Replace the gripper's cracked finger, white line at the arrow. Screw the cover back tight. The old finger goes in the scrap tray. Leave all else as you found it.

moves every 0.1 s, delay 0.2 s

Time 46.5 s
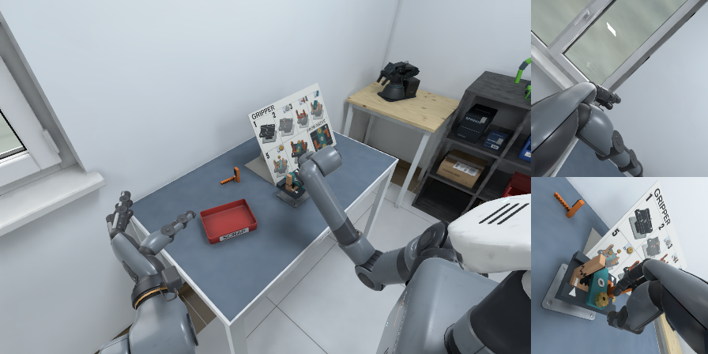C542 R537671445521594525456486589012t517527623i525567625m506544574r487540567e579688362 L452596338518501598597514482096t517513622i529394624m506393625r482393621e480676240

R501505500t500504499i499495499r500500499
R501504501t500501500i500499500r500501500
R500502499t500502499i500497499r500501500
R497501492t500507498i499492498m500500498r500500498
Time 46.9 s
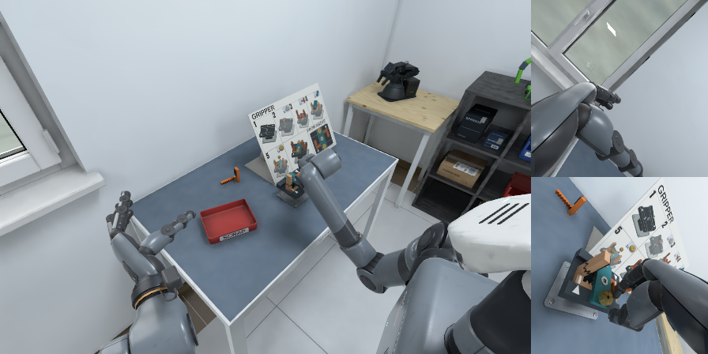C542 R537674445521594525456486588006t517530623i525561625m506544574r487540566e580689361 L452596338518501598597514482096t517513622i529394624m506393625r482393621e480676240

R494500486t500501500i500499500m500500501r500499500
R486500485t500505499i499492498m500500499r500500499
R478500486t500497502i500496499m500500501r500500501e497499502
R480500495t500497501i499491498r500500501e498496508 L498500496
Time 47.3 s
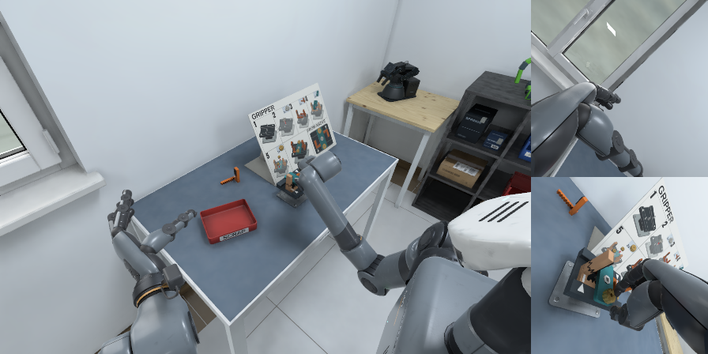C542 R537674443521594526456486589006t517533622i525568626m506543574r487540566e581690359 L453596339519501598597515481096t517513622i529394624m506393625r482393621e480676240

R490500508i499492498m500500501
R504500517i500499499 L502499501
R515500517i500501500
R520501511t497505499
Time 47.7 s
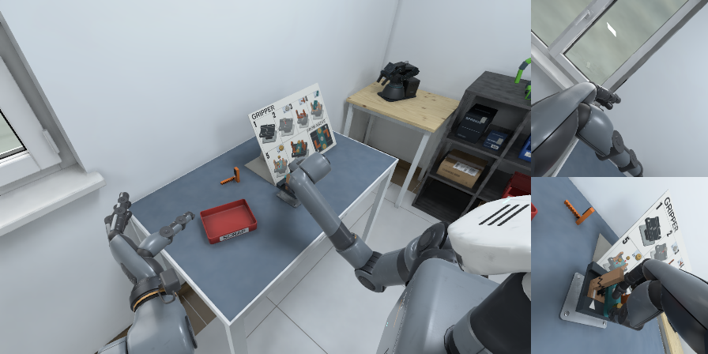C542 R530674443521594525455486588007t518528624i525560624m506544575r487540567e579688362 L452596337518501598597514482096t517513622i529394623m506393625r482393621e480676239

R521501504t496511499 L501500503
R511501493t498511498
R498500483t500504499
R485499483t501500500
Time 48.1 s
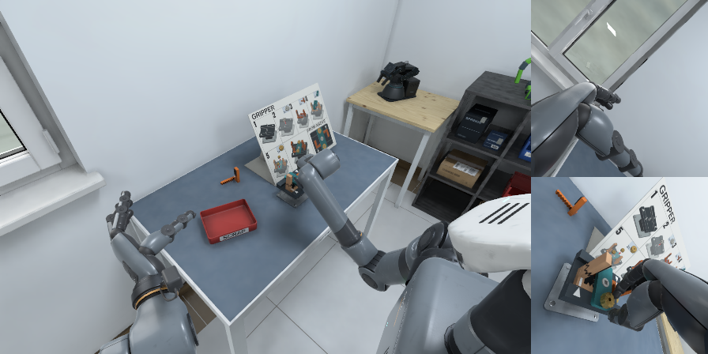C542 R537674445521595525456486589006t516530624i525562625m506544575r487540567e582689362 L453596338518501598597514482096t517513622i529394623m506393625r482393621e480676240

R478500488 L499500498
R481500498i499488498
R490499509t500499500i499490498 L499500498
R503500516i500498500
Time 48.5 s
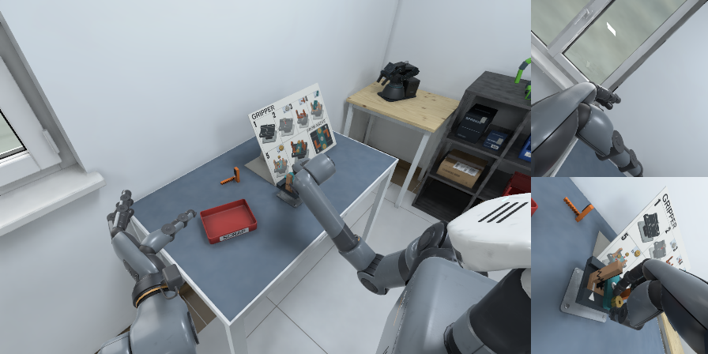C542 R531674440521594525456486589006t517531624i525565625m506544575r487540567e580689360 L452596338518501598597514482096t517513622i529394623m506393625r482393621e480676240

R515500517i500501500 L501500501
R521501511t497505499
R521503504t496511498i500502500
R511502493t497511498 L502500504
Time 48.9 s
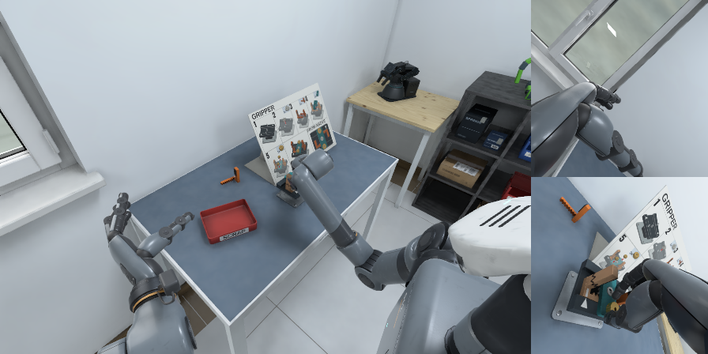C542 R533673445521594525455487589015t520521625i525561625m506544575r487540567e579688363 L452596337518500598597514482096t517513622i529394623m506393625r482393621e480676239

R498500484500500500500t500503499
R485498483t500499500 L499500497
R478500488i499494499
R481500498i499488498 L499500498
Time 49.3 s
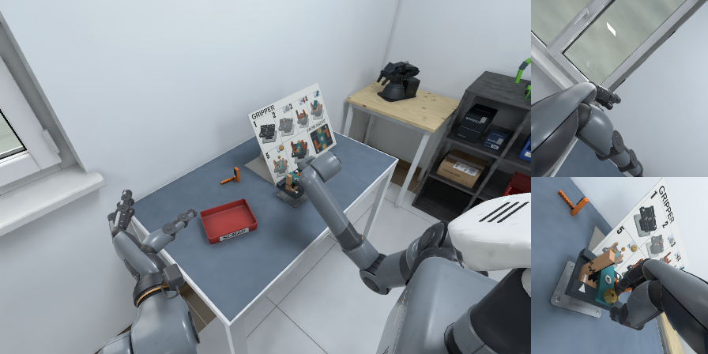C542 R536674442521594525456486589008t516532623i526571626m506544575r487540567e582690360 L453596339519501598597514482096t517513622i529394623m506393625r482393621e480676240

R490499509i499491498
R503500516i500498500
R515500517i500501500
R521501510
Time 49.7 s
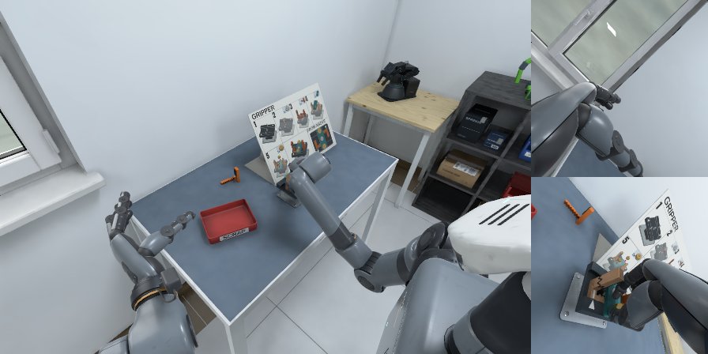C542 R529674443521595525455486589007t517528624i525560624m506544575r487540567e578688361 L452596337518501598597514482096t517513622i529394624m506393625r482393621e480676239

R520503503t497511499
R512502500t499511498i500501500 L501500504
Rt500504499
R499499498t500499500 L499500498
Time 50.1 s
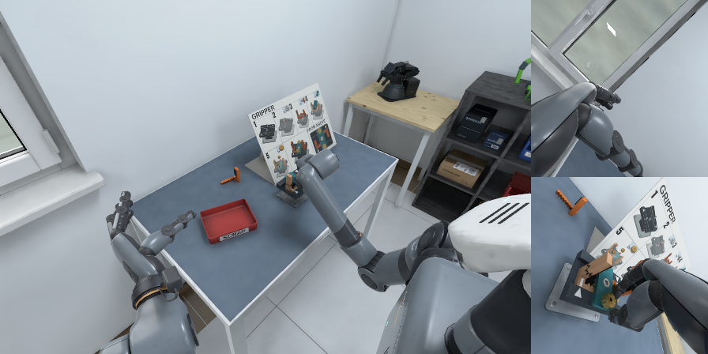C542 R537674446521595525456486589006t516530624i525562625m506544575r487540567e581689362 L453596338518501598597514482096t517513622i529394623m506393625r482393621e480676239

hold
hold
hold
R498500493
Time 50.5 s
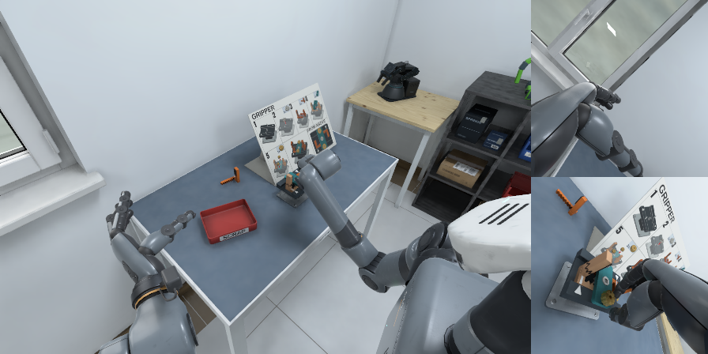C542 R537674445521595525456486589005t516531623i525562625m506544575r487540567e582689361 L452596338518501598597514482096t517513622i529394623m506393625r482393621e480676240

R495500485
R487500485
R480500489i499492498
R483500498i499488498
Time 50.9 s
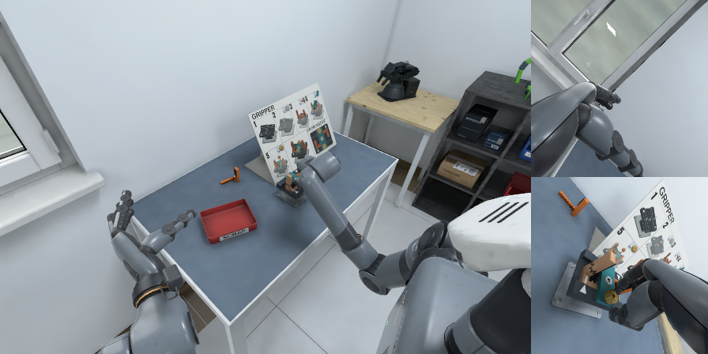C542 R536674442521594525456486589010t516531623i526571626m506544575r487540567e582690360 L453596338518501598597514482096t517513622i529394623m506393625r482393621e480676240

R491499509i499491498
R503500516i500499500
R514500517
R521501511t498506499i500503501
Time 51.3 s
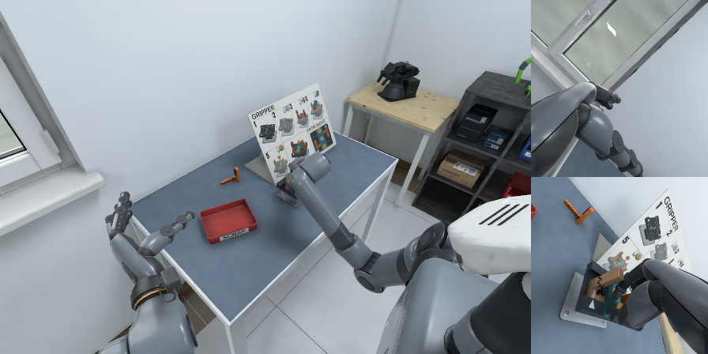C542 R530674443521595525455486589007t517528624i525560624m506544575r487540567e578688361 L452596338518501598597514482096t517513622i529394623m506393625r482393621e480676239

R521503504t497511498
R510502493t499511498 L501500503
R498500483t500503500e505504493
R486499483t500499500 L499500497
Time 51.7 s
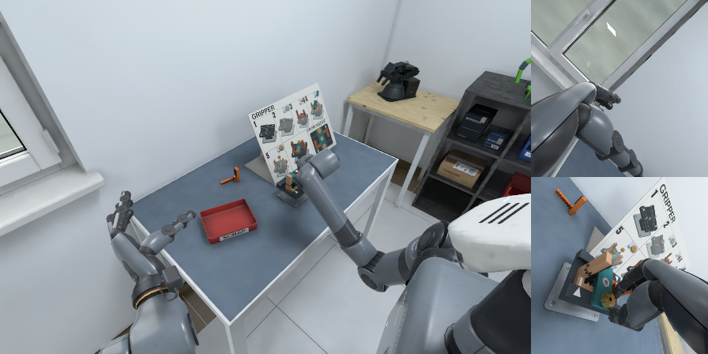C542 R537674446521595525456487589006t516530623i525562625m506544575r487540567e581689362 L453596338518501598597514482096t517513622i529394623m506393625r482393621e480676239

R479500488i499493499
R481500498i499488497 L499500498
R490499509i499490497
R503499516i500498499
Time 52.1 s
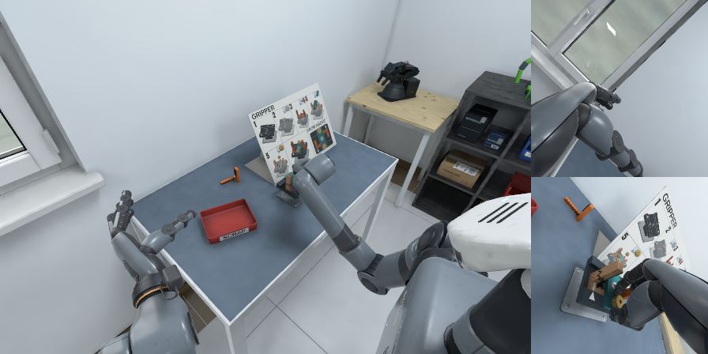C542 R531674440521595525456486589007t516531623i525565626m506544575r487540567e581689360 L452596338518501598597514482096t517513622i529394623m506393625r482393621e480676240

R514500517i500502501
R521501511
R521502504t497511499 L501500503
R510502493t499511499 L501500504
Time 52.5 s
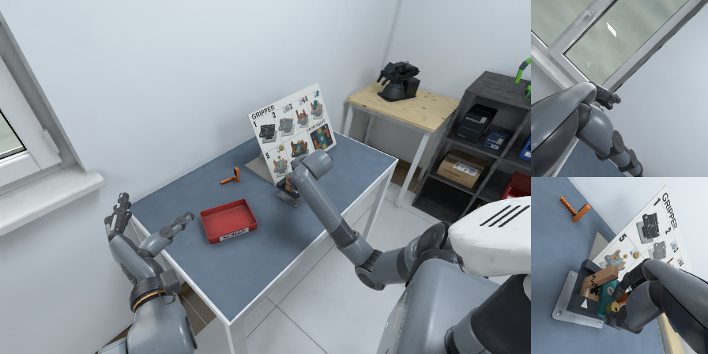C542 R533674445521595525456487589015t518521625i525561625m506544575r487540567e579688363 L452596337518501598597514482096t517513622i529394623m506393625r482393621e480676239

R498500483t500503500
R486499483 L499500497
R479500488t500498500i499493498
R482500498i499488497 L499500498
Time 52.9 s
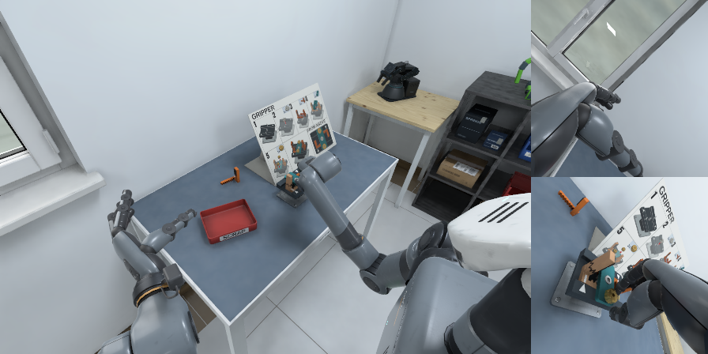C542 R536674442521595525456486589008t516532624i526571627m506544575r487540567e582690360 L453596339519501598597514482096t517513622i529394623m506393625r482393621e480676240

R490499509i499490497
R503500516i500498500
R514500517t501500500i500502501
R521501511t498505499
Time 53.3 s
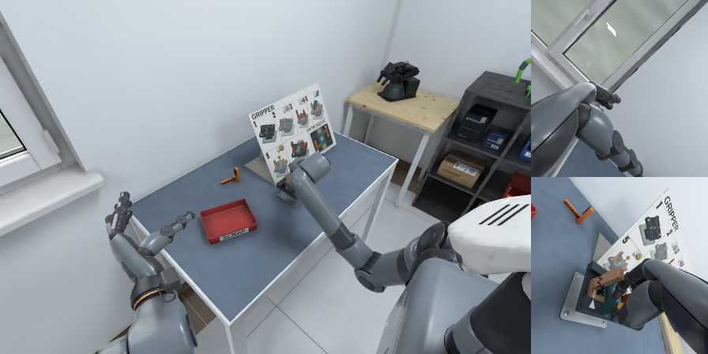C542 R530674443521595525456486589007t517528624i525559624m506544575r487540567e579689361 L452596338518501598597514482096t517513622i529394623m506393625r482393621e480676239

R520503504t497511498
R510502493t498511498 L501500503
R498500483t500503500
R486499483t501500500
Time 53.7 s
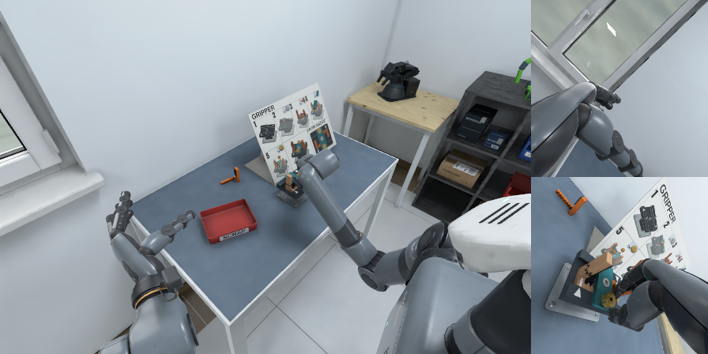C542 R537674445521595525456486589006t516530623i525562625m506544575r487540567e581689362 L453596338518501598597514482096t517513622i529394623m506393625r482393621e480676239

R479500488t501498500
R482500498i499488497 L499500498
R490499509t500499500i499490497
R504499516i500498500
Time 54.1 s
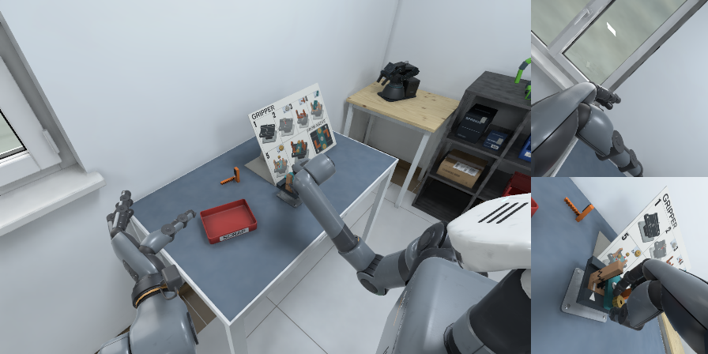C542 R531674440521595525456486589006t517531623i525565626m506544575r487540567e580690360 L452596338518501598597514482096t517513622i529394623m506393625r482393621e480676240

R515500517i500501501 L501500502
R520501511i500503501
R520502504t496511499
R510502493t498511499
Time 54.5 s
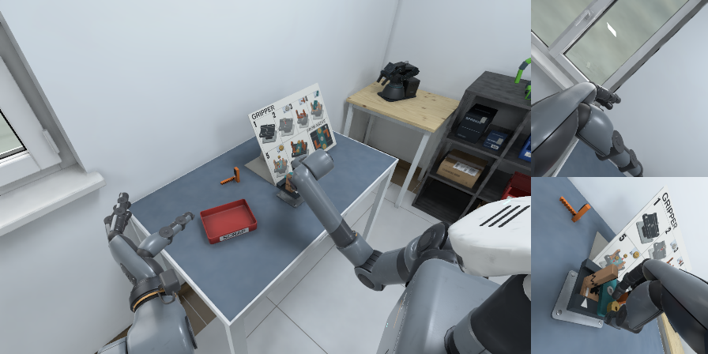C542 R533674445521595525456487589014t519521625i525561625m506544575r487540567e579688363 L452596337518501598597514482096t517513622i529394623m506393625r482393621e480676239

R498500483t500503500
R486499483
R479500488t501498500i500493499
R482500498i499488498 L499500498
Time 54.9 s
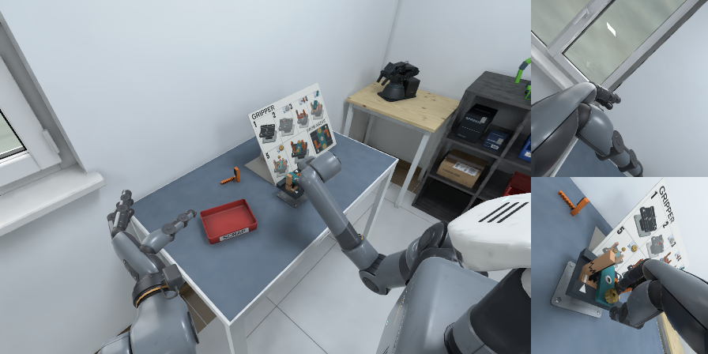C542 R536674442521595525456486589008t516532624i526571627m506544575r487540567e582690360 L453596339519501598597514482096t517513622i529394623m506393625r482393621e480676240

R490499509i499490498
R503500516i500498499
R515500517i500501500 L501500501
R521501511i500503501
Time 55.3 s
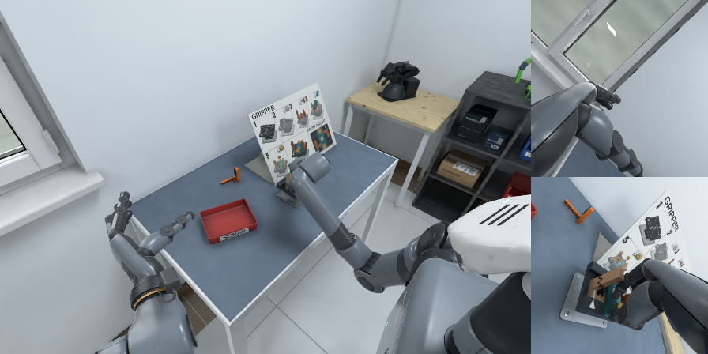C542 R530674443521595525455486589007t518528624i525560625m506544575r487540567e578689361 L452596338518501598597514482096t517513622i529394623m506393625r482393621e480676239

R520502504t496510498 L502500503
R510502494t497511498i500501500 L502500504
R499500484t499503500e505504493
R486499483e499501496 L498500497
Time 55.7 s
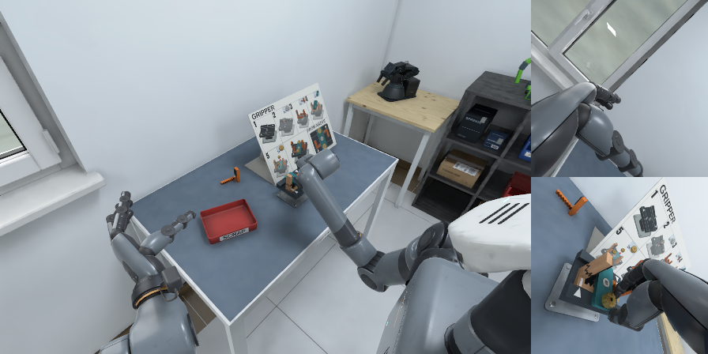C542 R537674445521595525456486589007t517530624i525562625m506544575r487540567e581689362 L453596338518501598597514482096t517513622i529394623m506393625r482393621e480676239

R479500488t501498500
R481500498i499488498 L499500498
R490499509i499491498
R503499516i500498499
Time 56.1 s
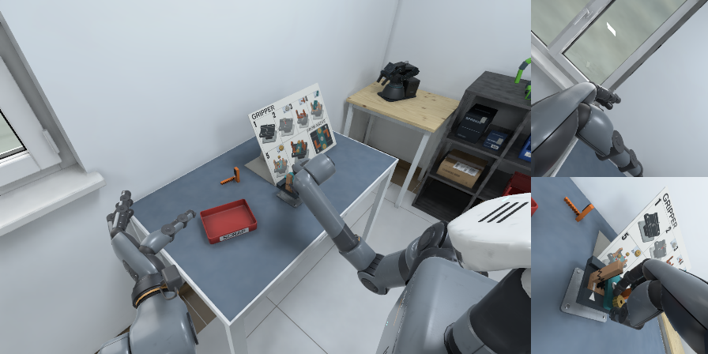C542 R531674440521595525456486589007t516531624i525565625m506544575r487540567e581689360 L452596338518501598597514482096t517513622i529394623m506393625r482393621e480675239

R515500517i500501500
R520501510
R520502503t496511499
R513502500t498511498 L502500504
